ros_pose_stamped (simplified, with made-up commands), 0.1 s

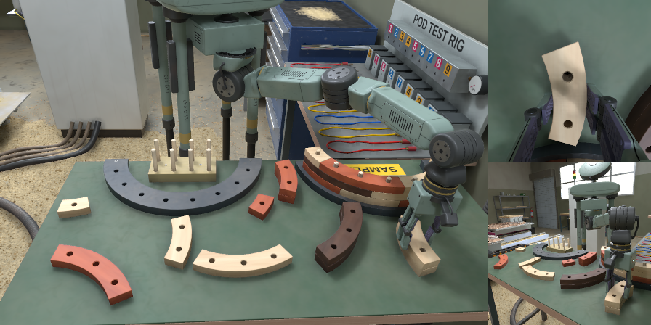R 898 148 21, -1 0 -100, -47 -88 0, 45. Base. Camera 1244 -490 636, -72 38 -58, 44 90 4
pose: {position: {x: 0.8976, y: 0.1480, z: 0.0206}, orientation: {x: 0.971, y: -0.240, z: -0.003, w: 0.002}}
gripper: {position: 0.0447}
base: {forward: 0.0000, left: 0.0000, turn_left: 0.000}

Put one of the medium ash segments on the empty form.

pose: {position: {x: 0.8965, y: 0.1473, z: 0.0306}, orientation: {x: 0.970, y: -0.242, z: -0.002, w: 0.002}}
gripper: {position: 0.0352}
base: {forward: -0.0002, left: -0.0001, turn_left: 0.000}
